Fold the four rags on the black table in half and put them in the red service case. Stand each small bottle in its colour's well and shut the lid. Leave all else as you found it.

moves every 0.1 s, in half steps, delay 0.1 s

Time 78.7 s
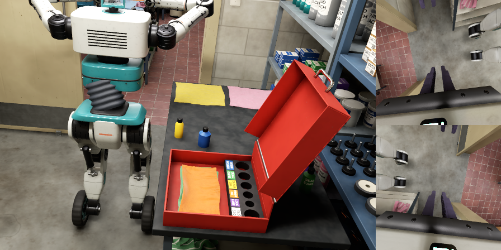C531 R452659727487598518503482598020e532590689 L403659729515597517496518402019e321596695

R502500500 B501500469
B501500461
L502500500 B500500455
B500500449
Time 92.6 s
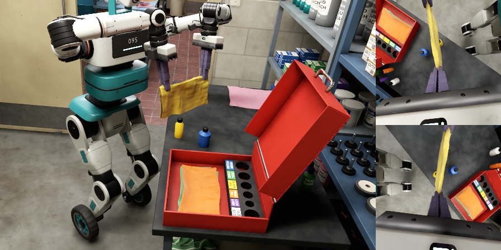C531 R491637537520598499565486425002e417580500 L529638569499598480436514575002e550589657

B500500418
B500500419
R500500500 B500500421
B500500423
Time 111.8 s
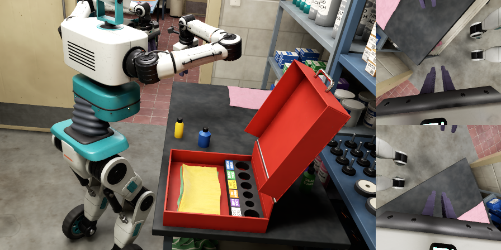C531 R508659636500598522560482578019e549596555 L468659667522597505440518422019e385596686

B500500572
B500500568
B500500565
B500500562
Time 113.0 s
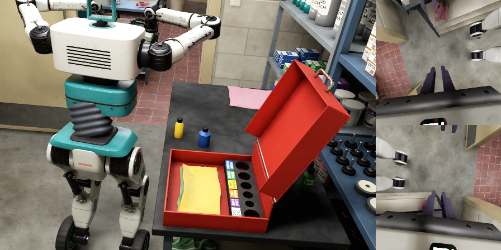C531 R460659668489597519513482598019e535596620 L410659675517597515487518402019e327596648

B500500520
B500500515
R502500500 L502500500 B500500510
hold
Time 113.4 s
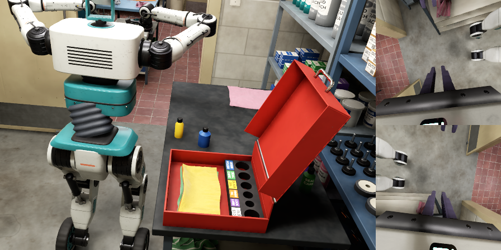C531 R453659670488597519508482598019e531597627 L403659674516597516493518402019e321596642

hold
hold
hold
hold
B502500500
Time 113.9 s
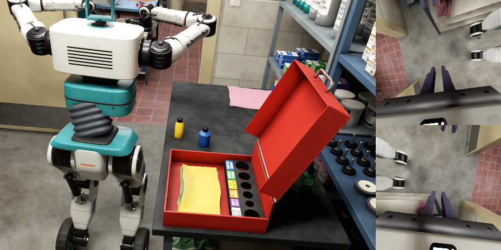C531 R453659670488597519507482598019e531597628 L403659674516597516493518402019e321596641

B510500497
B523500494
B537500491
B548499489
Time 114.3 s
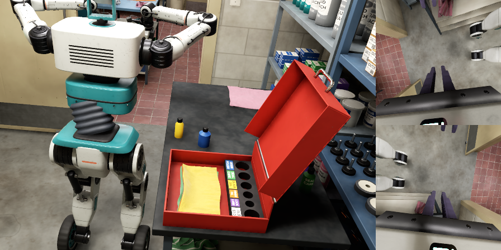C531 R455659676488597519509482598019e532597632 L405659680516597517492518402019e322596647

B555499487
B559499485
B559499485
B557499486
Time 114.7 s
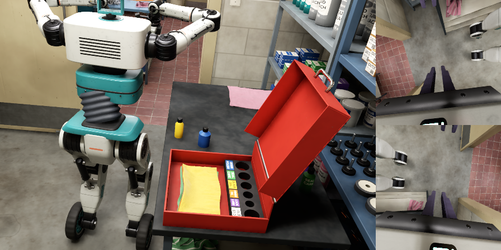C531 R463659699489597519513482598019e538597651 L413659706517597516488518402019e328596674

B551500487
B542500489
B531500492
B519500495
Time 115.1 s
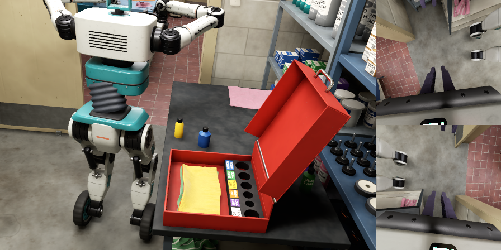C531 R471659720489598519516482597019e544597669 L421659728517597515484517403019e336596701

hold
B499500495
B498500488
B500500479
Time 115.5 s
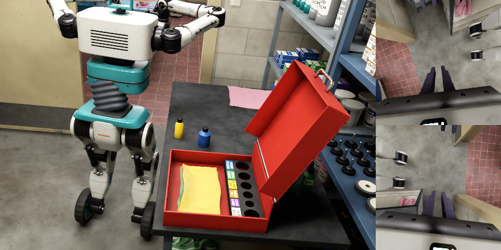C531 R473659721490597520518482597019e545597672 L423659730517597515482518403019e338596707

B501500471
R502500500 L502500500 B501500464
B500500457
B500500450
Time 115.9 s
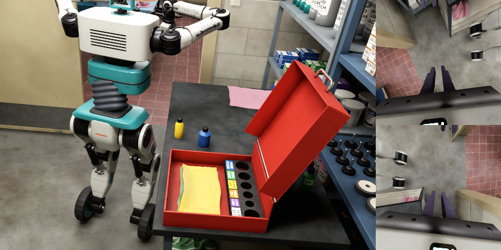C531 R483659717492597521527482595019e550597662 L435659731519597513473518405019e346596714

B500500444
L502500500 B500500439
B500500434
R502500498 B500500430
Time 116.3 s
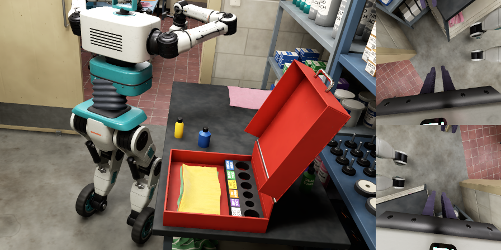C531 R500659706495597522544482588019e556597641 L455659728521597509457518412019e364596728

B500500426
B500500423
B500500421
B500500420
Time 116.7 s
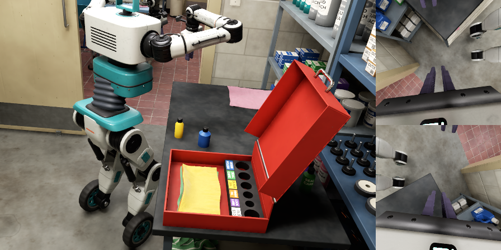C531 R519659688501597523563482576019e558597612 L481659720522597504437517424019e391596740

B500500419
B500500419
B500500421
B500500423
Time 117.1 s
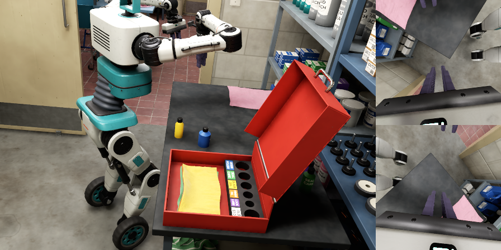C531 R534659663506597522580482557019e553597581 L505659704522597498420517442019e423596746

L500500500 B500500425
B500500428
B500500432
B500500437
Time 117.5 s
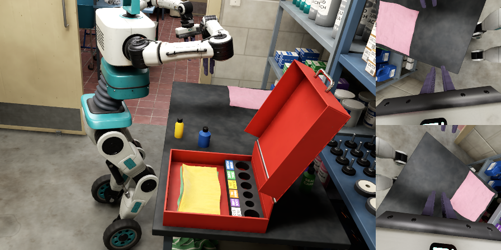C531 R542659639511597520591482538019e541597553 L523659685521597493409517462019e454596745

B500500443
B500500449
R500500502 L500500502 B500500455
B500500462
